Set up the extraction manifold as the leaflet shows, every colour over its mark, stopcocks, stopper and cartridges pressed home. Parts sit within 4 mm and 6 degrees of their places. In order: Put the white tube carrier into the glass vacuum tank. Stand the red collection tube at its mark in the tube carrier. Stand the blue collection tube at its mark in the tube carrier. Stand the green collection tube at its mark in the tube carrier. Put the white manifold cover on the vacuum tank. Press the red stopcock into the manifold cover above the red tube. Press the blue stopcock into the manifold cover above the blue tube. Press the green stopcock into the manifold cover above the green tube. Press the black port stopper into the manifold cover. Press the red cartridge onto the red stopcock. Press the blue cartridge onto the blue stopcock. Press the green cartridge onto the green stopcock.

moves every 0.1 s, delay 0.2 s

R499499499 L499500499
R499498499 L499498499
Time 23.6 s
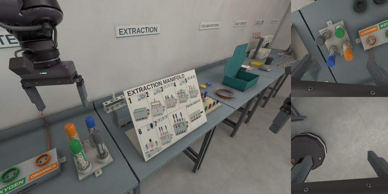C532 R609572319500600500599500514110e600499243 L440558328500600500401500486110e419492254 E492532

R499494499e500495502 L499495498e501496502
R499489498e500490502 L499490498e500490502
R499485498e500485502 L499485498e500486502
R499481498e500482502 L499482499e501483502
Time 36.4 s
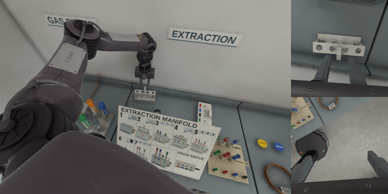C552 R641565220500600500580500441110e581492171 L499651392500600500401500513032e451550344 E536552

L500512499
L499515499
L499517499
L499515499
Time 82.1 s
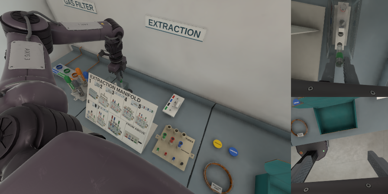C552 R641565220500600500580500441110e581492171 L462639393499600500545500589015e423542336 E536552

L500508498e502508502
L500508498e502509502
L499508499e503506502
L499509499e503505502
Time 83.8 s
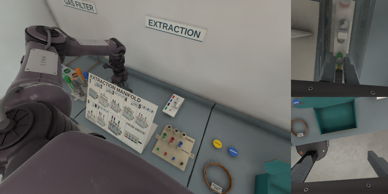C552 R641565220500600500580500441110e582492172 L462658393499600500545500589015e427551338 E536552

hold
hold
hold
L499497498
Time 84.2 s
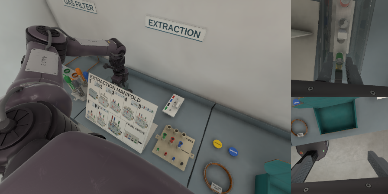C552 R641565220500600500580500441110e582492171 L462658393499600500545500589024e427552338 E536552

L499495499
L500488499
L500478499
L502469498500502500505
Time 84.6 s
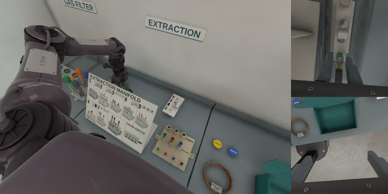C552 R641565220500600500580500441110e582492171 L462656393499600500545500589024e426551338 E536552

L505463497500506500500
L516464494500511500500
L531471489500515500500
L544483486500520500500e523488509
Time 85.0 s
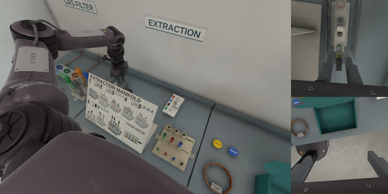C552 R641565220500600500580500441110e582492171 L466641392500600501553500585029e424546336 E536552

L553496484500525500500
L558504482500528500500
L559507481500531500500
L558509481500533500500
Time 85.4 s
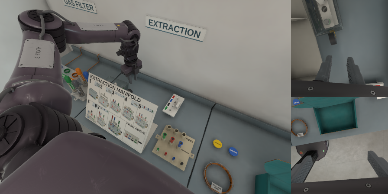C552 R641565220500600500580500441110e581492172 L488638385500600501580500560029e435542341 E536552

L558509481499533499500e549498507
L558509481499533500500
L559508482500534500500
L558510482500533499500
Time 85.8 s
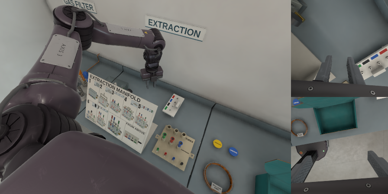C552 R641565220500600500580500441110e581492172 L515641377500600500599500512029e456541343 E536552

L557512482500530499500
L553518484500527499500
L546526485501524500500
L534531489501519499500
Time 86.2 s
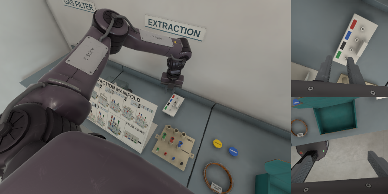C552 R640565220500600500580500441110e580492172 L540648369500600499594500465029e479545340 E536552

L519531494500513499500
L507524498500508499500
L500514499
L498506500500501500500
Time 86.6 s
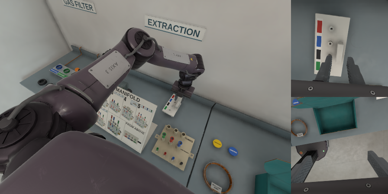C552 R640565220500600500580500441110e580492172 L551661366500600500583500445029e492554335 E536552

hold
hold
hold
hold
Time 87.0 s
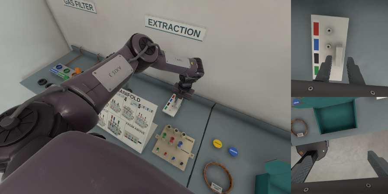C552 R640565220500600500580500441110e580492172 L551663366500600500583500444029e493556334 E536552

hold
hold
L496499500
L496499500
hold
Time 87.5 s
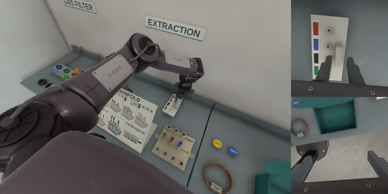C552 R640565220500600500580500441110e580492172 L551663366500600500583500444029e493555334 E536552

hold
L498504500501500499500
L498508500
L498511499e505515496
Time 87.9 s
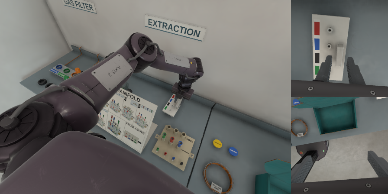C552 R640565220500600500580500441110e580492172 L551663366500600500583500444029e492556334 E536552

L498513499e506518495
L498514499e508517494
L499512499e506515493
L498506499
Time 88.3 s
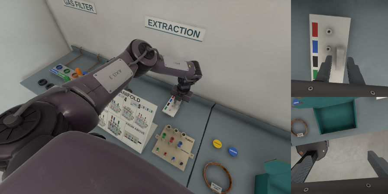C552 R640565220500600500580500441110e581492171 L551669367500600500583500444029e493562333 E536552

hold
L498499500
hold
L498499499500500500471
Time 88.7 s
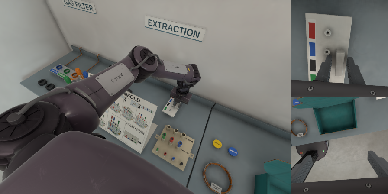C552 R640566220500600500580500441110e581492171 L551672366501600500583500444029e494564333 E536552

hold
hold
hold
hold
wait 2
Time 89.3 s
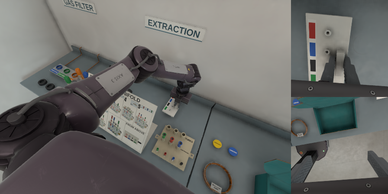C552 R640566220500600500580500441110e581492171 L551672366500600500583500444013e494564332 E536552

L498496500
L498492500
L497480500500497500500
L494467500500493500500
L485455502500488500500
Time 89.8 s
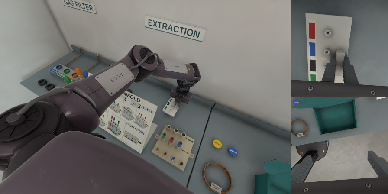C552 R640566220500600500580500441110e580492171 L550669366500600500583500445013e492561334 E536552

L473449504500483500500
L460455507499479500500
L449465510499476500500
L442476512499473500500
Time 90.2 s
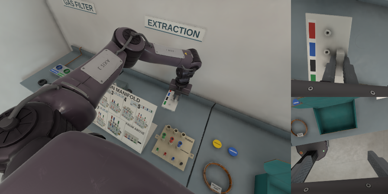C552 R640566220500600500580500441110e580492171 L543650368501600501593499464013e475549341 E536552

L438485513499471501500e450493504
L437490513500471501500e451495500
L438491512500470500500e450499496
Re503498502 L438491512500470500500e453500493
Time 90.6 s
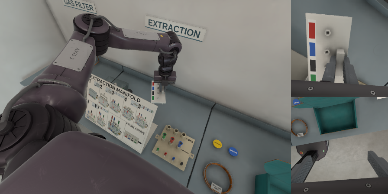C552 R640565220500600500580500441110e581492171 L518640374500600500600500505013e451545344 E536552

L437492513499470501500
L438491513499471500500
L438492512500472500500
L439491513500474500500
